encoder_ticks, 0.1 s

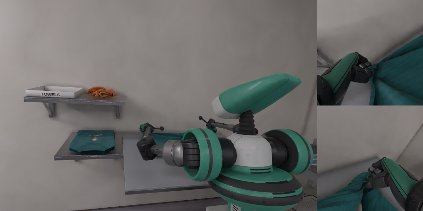R joints 102 6 -119 16 64 -48 97, 848 -288 858, 45 -1 -89, 50 -82 27, 0, tips 16 47 121, 22 60 125, 4 58 124, -13 54 122, -27 56 110. L joints 80 31 -58 53 33 -28 32, 837 271 858, 51 0 -86, -86 1 -51, 1, tips 17 -45 122, 20 -62 126, 3 -59 125, -12 -53 122, -28 -55 109. Torso joints 158. Base. Camera -476 514 1354, 95 -24 -19, -22 -97 9
3205,2121,691,2235,2781,1507,3156,0,16,47,121,22,60,125,4,58,124,-13,54,122,-27,56,110,2960,2402,1385,2648,2424,1725,2415,1,17,-45,122,20,-62,126,3,-59,125,-12,-53,122,-28,-55,109,158,0,0,2048

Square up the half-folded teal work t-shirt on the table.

3205,2120,691,2234,2782,1508,3156,0,16,52,119,20,51,122,4,55,123,-13,56,122,-27,58,110,2960,2401,1385,2647,2423,1725,2415,0,16,-52,119,21,-50,122,4,-55,124,-12,-55,122,-28,-57,109,158,0,0,2048
